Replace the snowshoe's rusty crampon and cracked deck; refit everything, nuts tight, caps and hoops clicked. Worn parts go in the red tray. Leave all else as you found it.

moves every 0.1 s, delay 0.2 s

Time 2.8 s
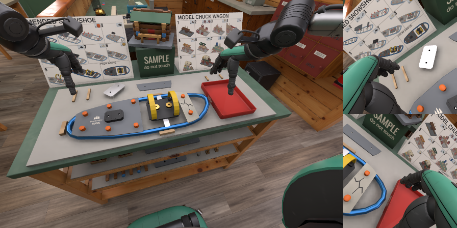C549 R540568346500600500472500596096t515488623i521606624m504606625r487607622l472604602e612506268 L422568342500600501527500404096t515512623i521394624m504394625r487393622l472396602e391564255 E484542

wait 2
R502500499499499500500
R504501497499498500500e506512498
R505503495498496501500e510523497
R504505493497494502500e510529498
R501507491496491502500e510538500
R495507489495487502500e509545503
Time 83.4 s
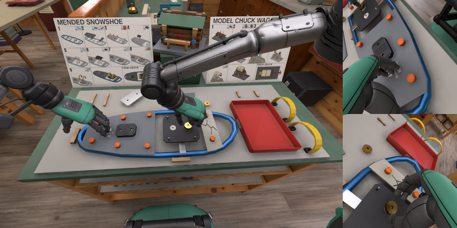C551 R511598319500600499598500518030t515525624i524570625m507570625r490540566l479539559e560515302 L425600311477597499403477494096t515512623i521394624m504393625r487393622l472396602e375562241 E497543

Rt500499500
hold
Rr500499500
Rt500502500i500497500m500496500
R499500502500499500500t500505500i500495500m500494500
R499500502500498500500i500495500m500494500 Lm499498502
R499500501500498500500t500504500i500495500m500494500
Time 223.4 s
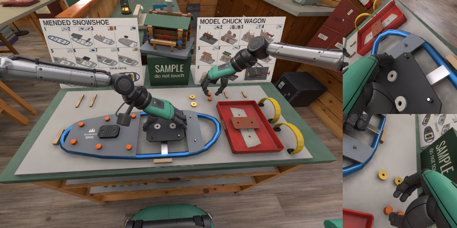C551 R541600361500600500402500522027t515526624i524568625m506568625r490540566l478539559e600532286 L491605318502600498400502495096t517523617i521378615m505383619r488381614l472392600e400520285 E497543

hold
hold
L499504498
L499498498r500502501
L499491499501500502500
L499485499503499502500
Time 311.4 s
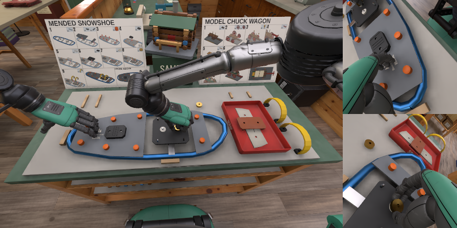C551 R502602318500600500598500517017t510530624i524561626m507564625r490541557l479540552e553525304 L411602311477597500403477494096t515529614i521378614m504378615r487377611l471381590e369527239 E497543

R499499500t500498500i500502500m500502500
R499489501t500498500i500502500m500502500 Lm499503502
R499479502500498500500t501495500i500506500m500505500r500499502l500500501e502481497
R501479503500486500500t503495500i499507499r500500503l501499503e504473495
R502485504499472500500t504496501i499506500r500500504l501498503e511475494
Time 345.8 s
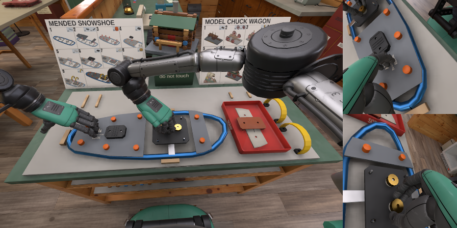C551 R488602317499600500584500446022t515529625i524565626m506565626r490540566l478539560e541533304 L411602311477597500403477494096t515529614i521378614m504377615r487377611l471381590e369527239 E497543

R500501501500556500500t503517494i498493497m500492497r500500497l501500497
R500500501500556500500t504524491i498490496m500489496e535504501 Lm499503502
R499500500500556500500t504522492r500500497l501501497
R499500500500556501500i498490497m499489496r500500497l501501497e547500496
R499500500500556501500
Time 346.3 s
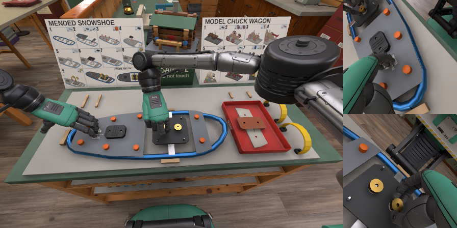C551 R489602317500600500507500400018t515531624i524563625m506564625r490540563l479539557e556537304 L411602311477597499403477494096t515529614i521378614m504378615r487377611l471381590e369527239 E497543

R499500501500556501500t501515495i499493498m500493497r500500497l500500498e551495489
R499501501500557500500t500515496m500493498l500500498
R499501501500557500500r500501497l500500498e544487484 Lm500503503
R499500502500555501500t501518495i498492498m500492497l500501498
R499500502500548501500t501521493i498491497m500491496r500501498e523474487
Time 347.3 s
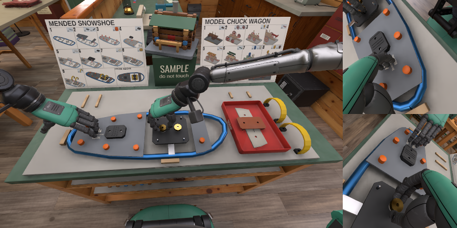C550 R488602317500600499401500513018t516530624i524563625m507563625r490542557l478541551e584515294 L411602311476597500403476494096t515529614i521378614m503377615r487377611l471381590e369527240 E497543

R499501502500527500500e509520501 Lm501503503e500501503
R499502502500534499500e509537504
R499501502500546498500
R500501503501555499500
R499501503501557499500
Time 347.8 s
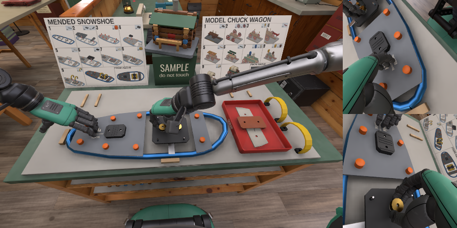C551 R488601316500600499422501562018t515530624i524562625m506563625r490542556l478542551e586523294 L411601310477597500403477494096t515529614i521378614m504378615r487377611l471381590e368527239 E497543

R500501503501557499500e457513519
R500501503500557499500e449509517
R500500502500557499500e448507514
R500500502500557498500e448509510
R500500502500557498500e451505506
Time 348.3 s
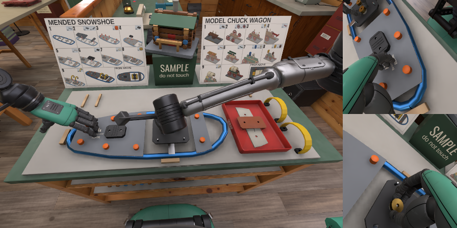C551 R488601317498600499510501599018t515529624i524562625m506563625r490542556l478542551e566530303 L411602311477597500403477494096t515529614i521378614m504377615r487377611l471381590e369527239 E497543

R500500502500557498500e454501502
R501500501500557498500e457488499 Lm500504502
R501500501499557499500e462481497
R500499501499544499500e475486497
R500499501499522499500
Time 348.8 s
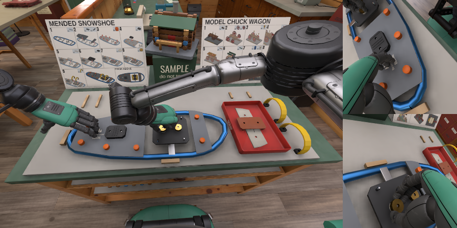C551 R488602317499600500589501546018t514529624i524561625m506563625r490542556l478542551e544528304 L411602311477597500403477494096t515529614i521378614m504377615r487377611l471381590e369527239 E497543

hold
R501499501499501500500
Rt504522492i499493497r500501499
R500499501499500500500t502511497i499496499m500495498r500501500
R500499501499499500500t500499500i500501500m500500501r500499500 Lm500504504
Rm500501500r500499500
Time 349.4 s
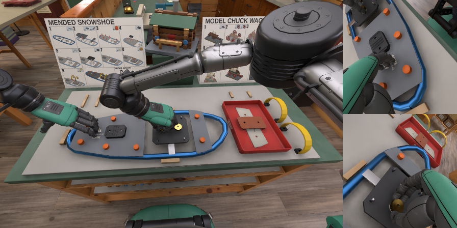C551 R488601317499600500598500518018t513529624i524561625m506563625r490543556l478542551e541526304 L411602311477597500403477494096t515529614i521378614m504377614r487377611l471381590e369527239 E497543

R500500500499498500500t500499500i500502500m500502500
R500500500499485500500t501499500i500503500m500502499
R500501500499466500500t500498500i500504500m500503500
R500500500500452500500t501496499i500505500m500504500r500499504l500499501e516479498
R500500500500446500500l501498505
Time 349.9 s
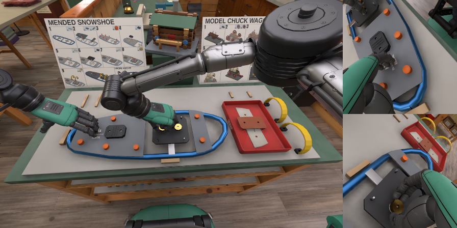C551 R489601317499600499592501540025t514525625i524565625m506566625r490542556l478542551e544524303 L411602311477597500403477494096t515529614i521378614m504377615r487377611l471381590e369527239 E497543

R500500501500444500500t501499500i500503500r500499507l500499504
R500501501499444500500l500499503e536482495
R500500501499444500500r500500504l500500502
R500500500500444500500r500500502e545487490
R500500500500444501500r500500502l500500502e548490487
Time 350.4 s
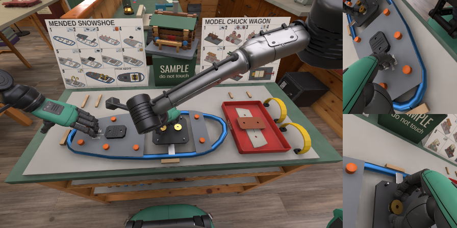C551 R488602317500600499517501598031t515523624i524569625m506569625r490540564l478540556e559514301 L411602311477597500403477494096t515529614i521378614m504378615r487377611l471381590e369527239 E497543

R500500501499444501500 Lm500504502
R500500501499444501500l500500502e536491484
R500501501499444501500e518481485
R500499502500455501500l501500501
R499498504500473502500 Lm500503503
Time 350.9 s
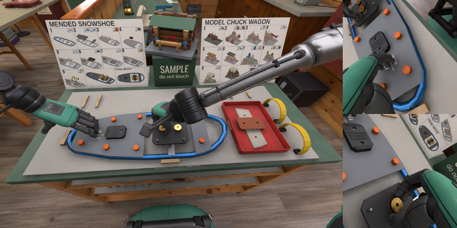C550 R488602316501600499426501567031t515523624i524570625m506569625r490540566l478540558e577508294 L411603311476597499403476494096t515529614i521378614m504378615r487377611l471381590e368527239 E497543

R498498503499486501500l501499501
R499500502499490501500
R500500501500490500500e476478495
R500500503501490500500e479481495
R499499503501490500500e499500500
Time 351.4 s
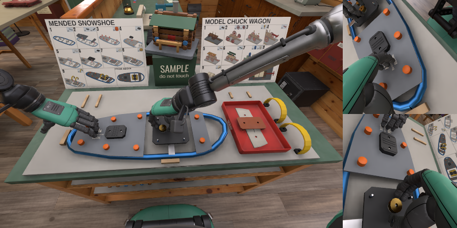C551 R488602317500600500408500539031t515523624i524570625m506569625r490540566l479539560e571497291 L411602311476597499403477494096t515529614i521378614m504378615r487377611l471381590e368527239 E497543

R499500501499490500500
R500501500499489500500
R500502499499489500500
R499501500500487500500
R498501499500477500500e528555505
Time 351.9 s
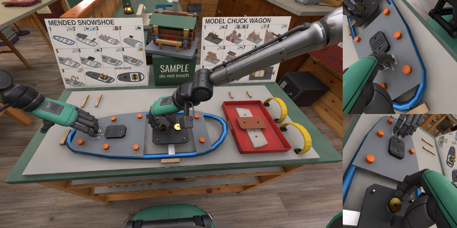C551 R488601317500600500402500522031t515523624i524570625m506569625r490540566l479539560e578506293 L411602311477597500403477494096t515529614i521378614m504378615r487377611l471381590e368527239 E497543

R499501500499467500500e523569506
R502501501499460500500e506563507
R501501501499452500500
R499500500500447501500
R497500500500444501500e458516517
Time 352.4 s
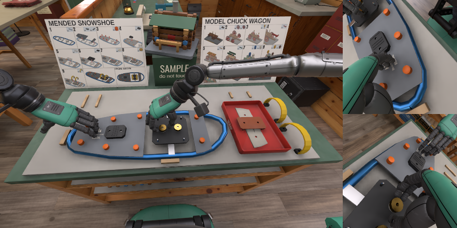C551 R489602317500600500407500464031t515523624i524570625m506569625r490540566l479539560e583533297 L411602311476597500403476494096t515529614i521378614m504378615r487377611l471381590e368527239 E497543

R497500500500443500500
R498500501500443499500e447502514
R499500501500443499500
R499500501501443499500e449493506
R499500500501443499500e452489503 Lm499503502
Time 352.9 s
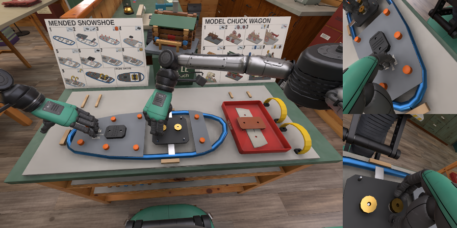C551 R489601317499600499480499402031t515523624i524570625m506569625r490540566l479539560e561538304 L411602311477597500403477494096t515529614i521378614m504378615r487377611l471381590e369527239 E497543

R499499501502444499500
R499500501501444499500e466490498
R499500502501443499500 Lm500503503
R499500502502449499500
R500500502502470499500e490490499
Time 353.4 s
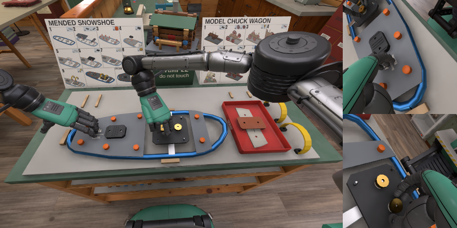C551 R488602317498600498571500430031t515523624i524570625m506569625r490540566l479539560e542534304 L411602311477597499403477494096t515529614i521378614m504377614r487377611l471381590e369527239 E497543

R500500502502489499500
hold
hold
hold
R500500500t500501500 Lm500503503
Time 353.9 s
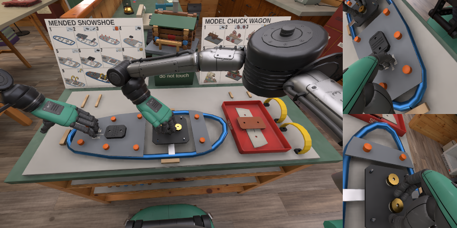C551 R488602317499600500588500452031t515523624i524570625m506569625r490540566l479539560e540531304 L411602311477597500403477494096t515529614i521378614m504377615r487377611l471381590e369527239 E497543

R500500500500501500500t500505500i500497500m500496500
R500500500500502500500
R500500501500505500500t500505500i500497500m500496500
R500500501500522500500t501500500i500497500m500496500
R500500500500541500500t500499500i500497500m501496500
R500501500499552500500i500497501m501500500e519509502
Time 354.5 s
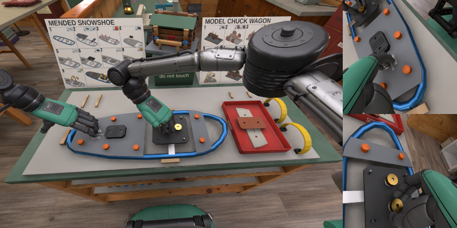C551 R489601317499600500580501441023t515528625i524566625m506565625r490540566l479539560e541533304 L411602311477597500403477494096t515529614i521378614m504377615r487377611l471381590e369527239 E497543

R499501501499555500500i500496501m500501500 Lm500504504
R499501502500556500500t501511497i499497499m499495498r500500499l500500499e534505501
R499501501500556500500t502521494i498493497m499489496r500500497l500500498
R499500501500556500500t503528490i498489495m499485494l501500497e547501496
R499500501500557501500r500500497
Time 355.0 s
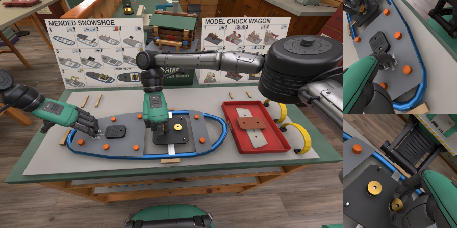C551 R488602317500600500497500400019t515529624i524563625m506564625r490540565l479539559e556536304 L411602311477597500403477494096t515529614i521378614m504378616r487377611l471381590e369527239 E497543

R499500501500557501500t501519494i499492497m500490496r500500497l501501497e551494489 Lm499503502
R499500501500556501500t501520493i498491497m500489495r500500497
R499500501500556500500t501519494m500489496r500500497l500500498e543486484 Lm499502502
R499500501500555500500i498492498r500500497l500500498
R499500502500548501500t501522492i499490497m500488495l500500498e523473487 Lm500502502
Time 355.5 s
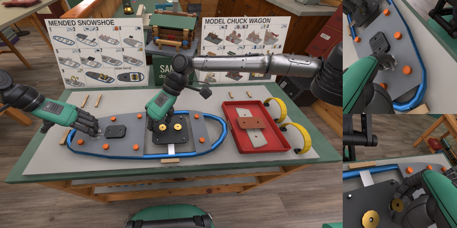C551 R488602317501600500414501449018t516530624i523563625m506563625r490540560l479540555e580533299 L411602311477597500403477494096t515529614i521378614m504378615r487377611l471381590e368527239 E497543

R499500502500540501500t501525491i499489496m500487494r500501498l500501498e509464491
R500500503500536500500t501526490i498489496m500486494
R500500503500533500500r500501499l500501499
R500500502500529500500r499501499l500501499e491468496
R500500502500526500500e500492498
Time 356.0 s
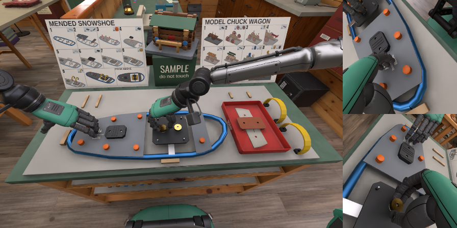C550 R488602317500600499402500518018t515530624i524563625m507563625r490541557l479540552e584515294 L411602311477597500403477494096t515529614i521378614m504377615r487377611l471381590e369527240 E497543

R499501502500526500500t501524491m499486494r500501499l500501499e509517501 Le501499505
R499501501500533499500t500518494i499493498m499489496r500501499e513536503
R500501502500545499500t500519494 Le501498505
R500501502500554499500t501522492i499491497m499487494r500501499
R500501502501557499500t502525491i498489497m499486494 Lm500503502
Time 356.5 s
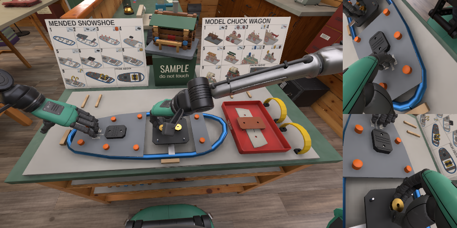C550 R488602317500600499427501569018t515530624i524563625m506564626r490542556l478542551e586523295 L411603311476597499403476494096t515529614i521378614m504378615r487377611l471381590e369526239 E497543

R500501502501557499500t502526490i498489496m499485493
R500500502501557499500e451510517
R500500502500557499500e447505514
R500500502500557499500
R500500501500556499500e456517507
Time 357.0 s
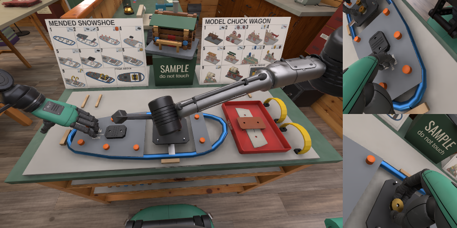C550 R488602317498600499519501598017t515530624i524562625m505562625r490543556l478542551e566530303 L411603311476597500403476494096t515529614i521378614m504377614r487377611l471381590e369527239 E497543

R500500501500556498500e458508503 Lm501504503
R501500501499557498500e458489500
R501499501499557499500e461475497
R501499501500545499500e472477496 Lm500504504
R501499501500524499500
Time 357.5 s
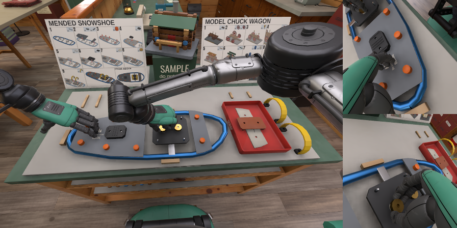C551 R489602317499600500593501538017t513530624i524561624m505562625r490543556l478542551e545529304 L411602311477597500403477494096t515529614i521378614m504377614r487377611l471381590e369527239 E497543

hold
R501499500t506527490i498492498
hold
Rt503514496i499496499m501493497
R501499500499499500500t499500500i500500499m500499500
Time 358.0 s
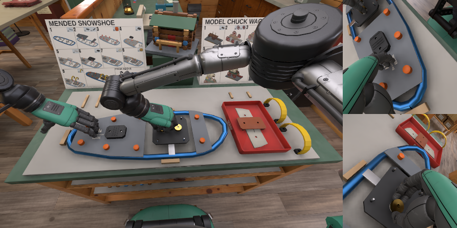C551 R488602317500600500598500518017t511530624i524561625m505563625r490543556l478542551e541527304 L411602311477597500403477494096t515529614i521378614m504377615r487377611l471381590e369527239 E497543

Rt500499500i500501499m500501500
R500499500499499501500t500499500i500502500m499501500 Lm499504503
R499500500499488500500t500500499i500502500m500502499
R499500500499470500500t500499499i500503500m500503499e507486499
R500500501500455500500t502496500i500505500m500505500r500500503l500499503
R500500501500449500500t504496501i500505501m501504501r500499503
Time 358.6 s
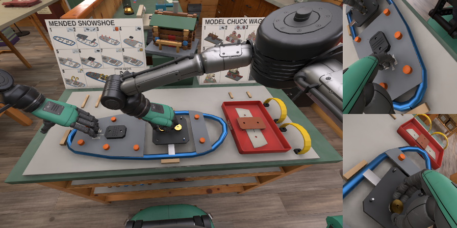C551 R488602317500600500596500530023t511526624i524563624m505565625r490543556l478542551e542524303 L411602311477597500403477494096t515529614i521378614m504378615r487377611l471381590e369527239 E497543

R500501500499448500500t503498501r500498507l501498506e528482498
R500501500499448500500t502500500r500499504l500499504e537490498 Lm500504502
R500500501499448500500t501501500i500501500l500500503
R500500501500448501500r500500502l500500502
R500500500500459501500
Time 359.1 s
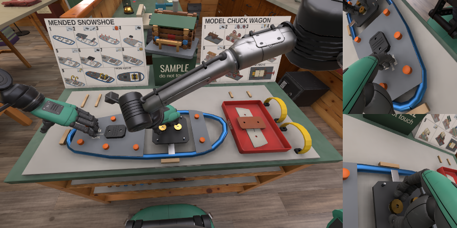C551 R488602317500600499535501594031t514523624i524569625m506569626r490541562l478540557e558517302 L411602310477597500403477494096t515529614i521378614m504378615r487377611l471381590e369527239 E497543

R500500500500479501500r500500502
R499500501500494500500r500500502l501500501 Lm500503503
hold
hold
R499500500t500505500i500496500m500495500r500499501l500499501
